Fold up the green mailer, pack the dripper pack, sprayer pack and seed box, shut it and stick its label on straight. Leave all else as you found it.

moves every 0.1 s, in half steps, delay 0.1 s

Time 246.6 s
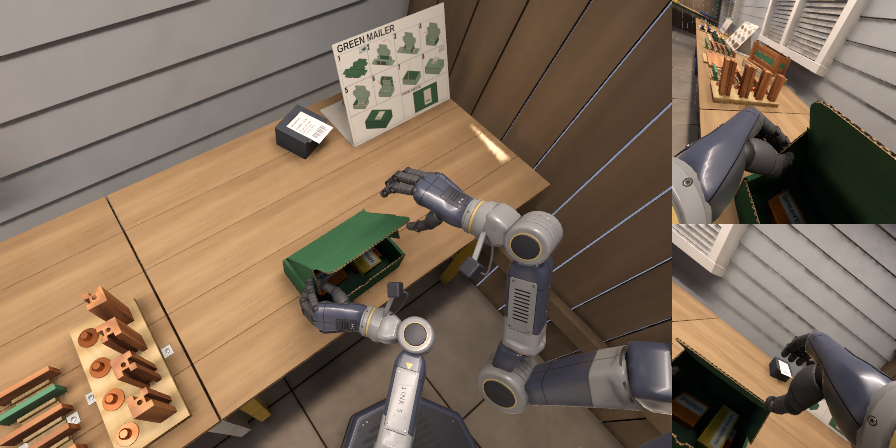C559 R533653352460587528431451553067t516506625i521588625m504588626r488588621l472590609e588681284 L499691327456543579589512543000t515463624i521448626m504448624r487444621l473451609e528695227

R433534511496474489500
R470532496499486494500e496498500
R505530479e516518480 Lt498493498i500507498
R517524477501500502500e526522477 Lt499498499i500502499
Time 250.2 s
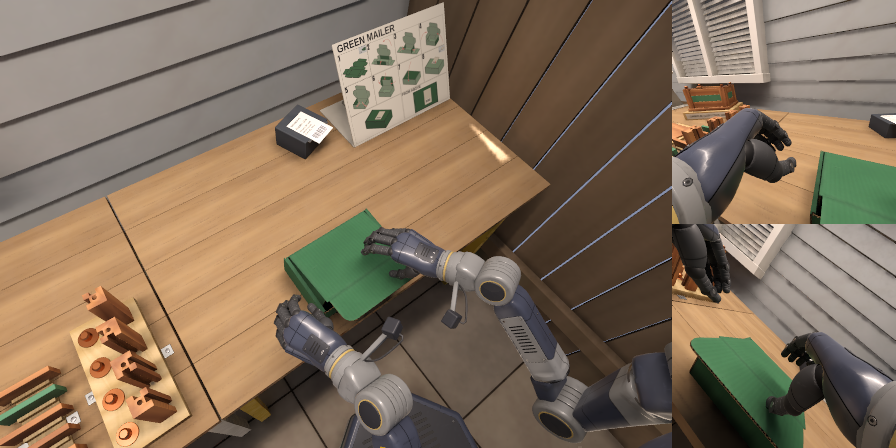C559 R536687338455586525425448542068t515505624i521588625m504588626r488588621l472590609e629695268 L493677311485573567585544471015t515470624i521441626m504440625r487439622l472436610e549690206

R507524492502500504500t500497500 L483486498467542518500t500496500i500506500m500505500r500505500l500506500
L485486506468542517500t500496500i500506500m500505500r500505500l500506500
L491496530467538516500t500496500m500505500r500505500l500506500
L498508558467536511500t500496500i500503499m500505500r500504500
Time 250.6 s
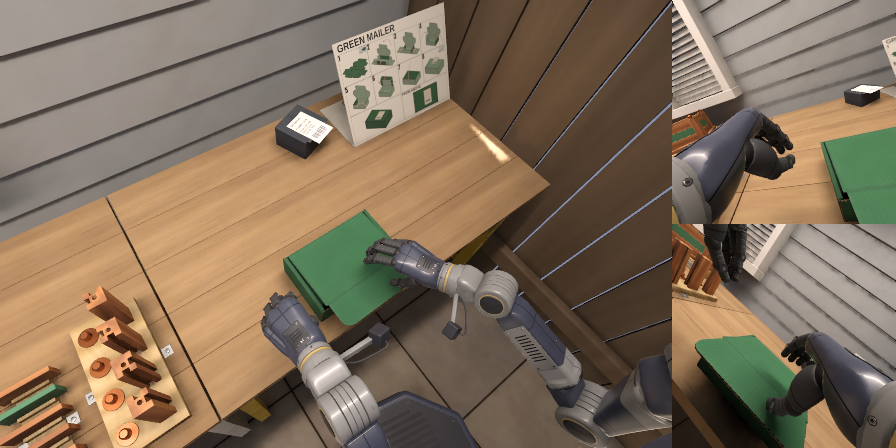C559 R536691336453584526427446541069t514504624i521588625m504588626r488588621l472590609e633695267 L490675312492586550565543437004t515465624i521447626m504446625r487446622l472444610e538695222

L502516588466534505500t500495500m500503500
L506522606464530501500t500495500
Rt501499501 L510524613464530501500t500495500
L510524613464530501500t500496499i500502499m500501499
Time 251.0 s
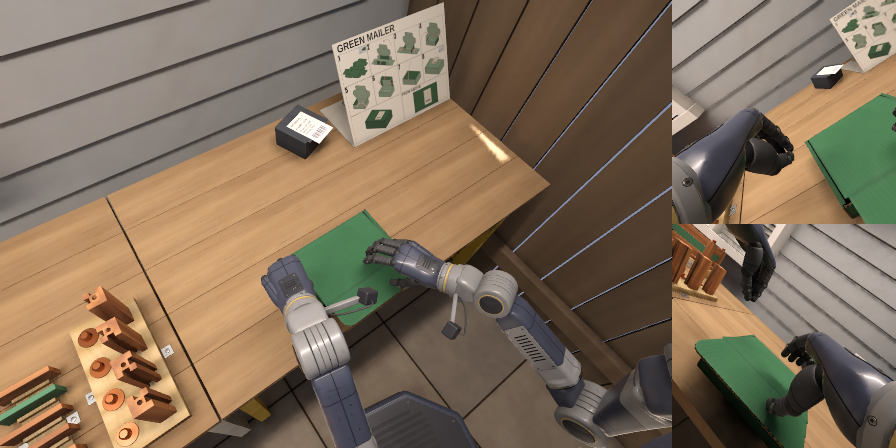C559 R536691337453584526427446541069t514504624i521588625m504588626r488588621l472590609e633695267 L491680331499596527545524414000t515461625i521449625m504450626r487449622l472447610e519691247

R501500497 L509524612467530502500t501485494i499509497m500504498
Rt501500500 L514526609469528501500t502481491i499512495m500505497
L533532594476520502500t501491496i500507497m500502499
Rt501501500 L555538575487512500500t501499500i500504499m501500500
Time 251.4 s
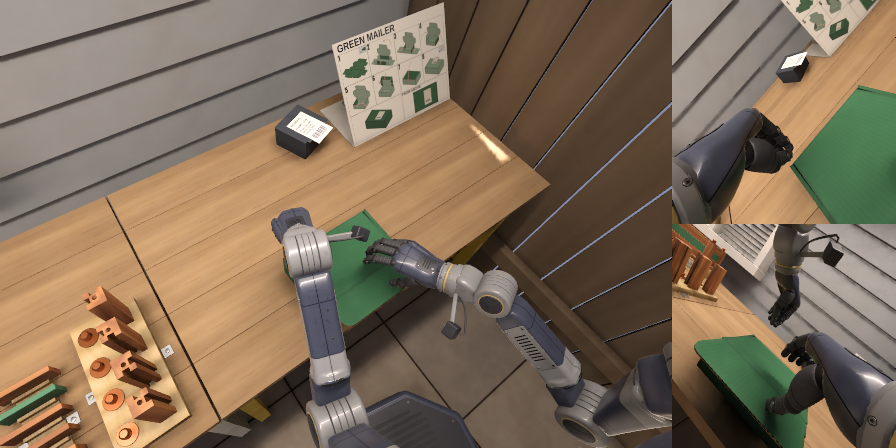C559 R536691337453584526427446541069t515504625i521588625m504588626r488588621l472590609e633695267 L494686355501600501524500403000t515456623i521449626m504451624r487449622l472447610e510679269

L576546556494506501500t501500500i500503500
Rt501501500 L583548544
Rt501501499 L563546527t500498499
R502500499501500502500 L532540512
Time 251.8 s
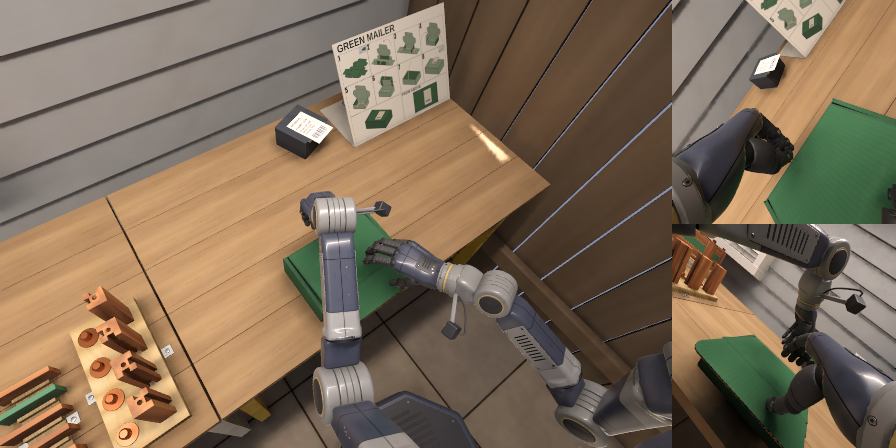C559 R536691336453584526427446541068t515505625i521588625m504588626r488588621l472590609e633695267 L509696366501600495520495402000t515460624i521450625m505451625r487449622l472447610e516678273

R499502498 L511536503
R499508498501500502500t500496500i500503501m500503500r500504500l500503499 L502530499
R502522495503498505500t499490500i500508501m500508500r500508500l500507497 L501518497i500501499
R503536494505500509500t499490500 Lt501490496i500504498m500501499
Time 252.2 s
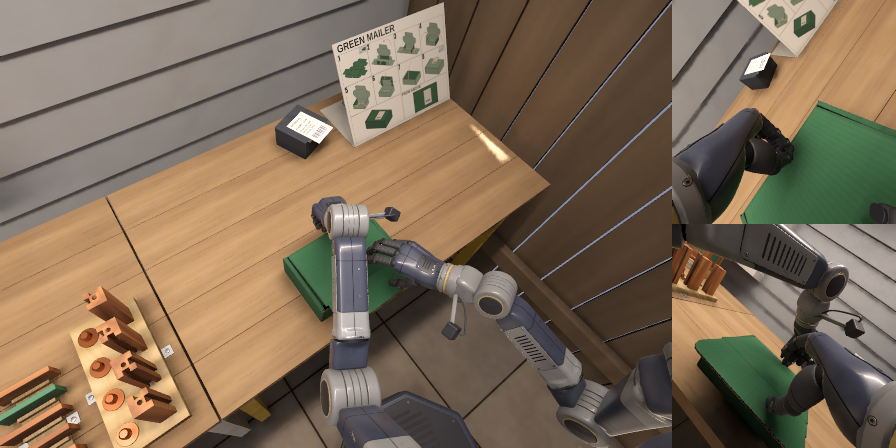C559 R536693336451583527427445541071t516504624i521590626m504590626r488591621l472592608e636695267 L512702368501600497520497402000t515460624i521451625m505451625r487449622l472447610e517679271

R501540497506500511500t500491500 L501510497500500500500t503477490i499511495m500505498
R497538499507500512500t500494500 Lt505465480i498517490m500509495
R494538506507500512500
R493536508506500511500t502489498i500505500m500505500r500506500l499506497 L497506499t504475486i498512493m501506497
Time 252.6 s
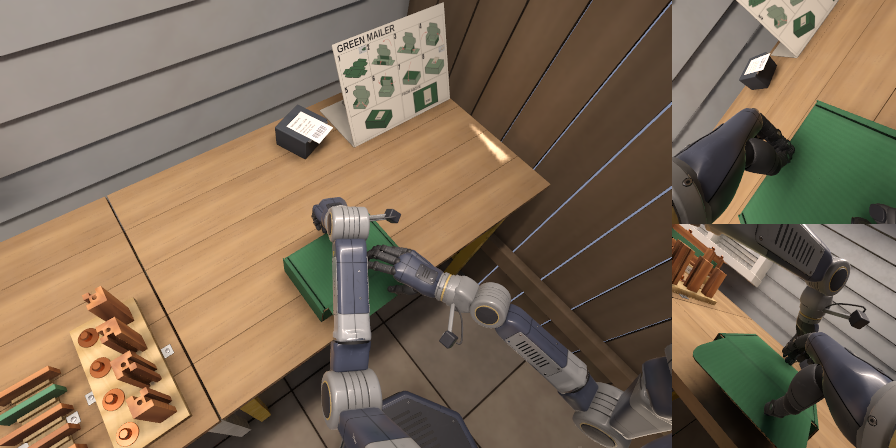C559 R536700336445577531432437538082t513499625i521596626m504596626r488596621l473595607e643694266 L512702367501600497520497402000t513455622i521453625m503452624r487449622l472447610e517679271

R498510496500502500500t502485496i500507499m500508500r500507500l499507497 L496504500t504485492i500508496m502503498
R508480482495506491500t502487496r500507500l499507497 L492500502t503494497i502503499m501501500
R522464470495516496500t501492497 L488494511t502502500i503499501m500499500
R533464461497524504500t500496498 L483488519t500505501i500497502m500499501
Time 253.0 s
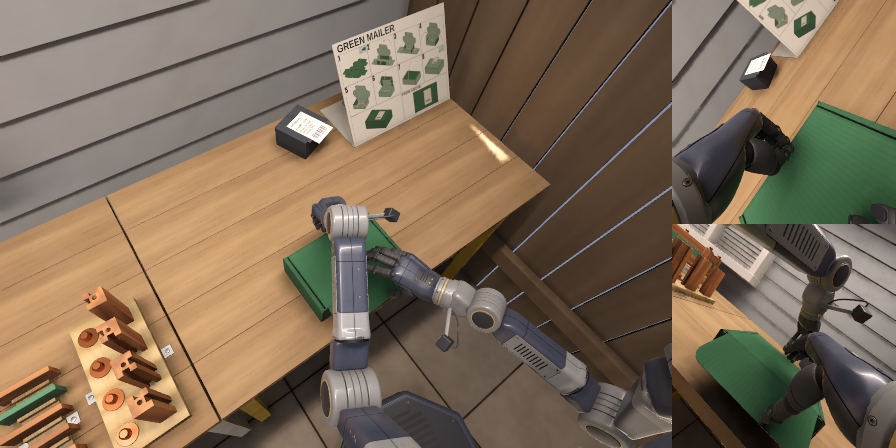C559 R537700335447579532433438541096t516485622i521600626m504604626r488604621l472601604e646693265 L511702368501600497520496402000t513455621i523451625m503451625r487449622l472447610e516678273

R539462454499526507500t499503501i500504499e539484458 L482494521
R540460453498526505500t499506503 L485508519
R537470455486522496500t501506503 L491522509t499500500i500502499
R532486458469516481500t500504502 L499528498t501485493i499510495m500505497
